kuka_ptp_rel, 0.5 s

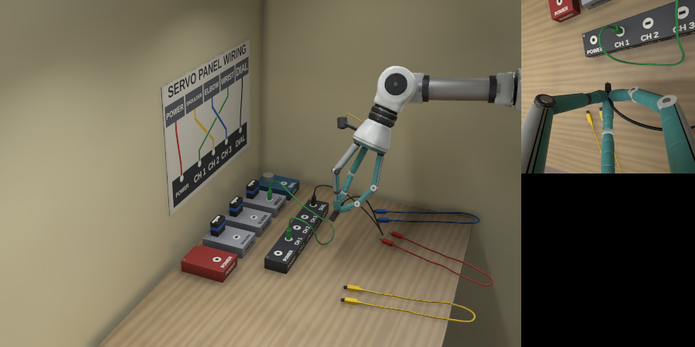R joints 45 109 -35 98 -51 68 -46, 514 -468 902, 32 35 -88, -72 -52 -46, 1, tips 0 -7 200, 7 4 199, -5 3 198. Torso joints 170. Base. Camera 434 725 1587, 19 -87 -46, -98 -22 1

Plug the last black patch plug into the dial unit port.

PTP_REL {A1 -18.76, A2 9.74, A3 11.00, A4 -10.78, A5 -4.80, A6 6.93, A7 12.63}
GRIP(0.8)
